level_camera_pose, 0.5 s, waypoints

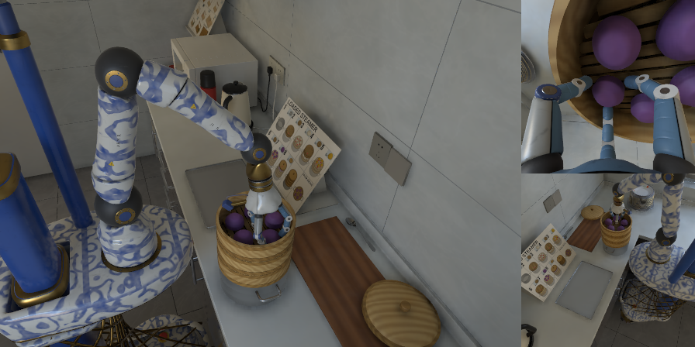R 39 726 659, 14 97 -18, 35 12 93, 55, tips 0 -35 147, 31 18 147, -32 18 147. Base. Camera 968, 2 62 79, 100 -3 0
R510681415514597482535512593055t500500500i500500500m500500500 B500500500

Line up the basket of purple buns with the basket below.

R506671419510599489535507594073t500489500i509505500m491505500
